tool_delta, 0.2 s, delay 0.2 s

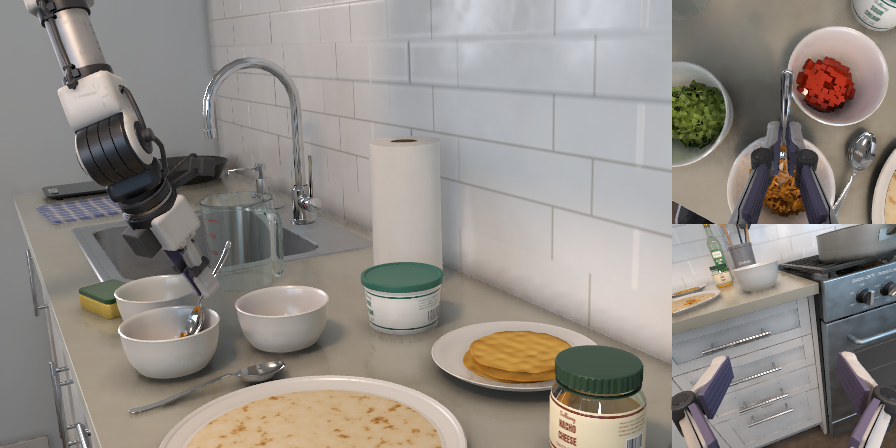R -358 391 259, 98 9 20, 18 16 -97, 96. L -188 302 968, 32 87 38, 77 0 -64, 5. Camera 1313, -1 23 97, 100 5 0

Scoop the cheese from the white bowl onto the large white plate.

R501499499500500500500 L474498508500496500495
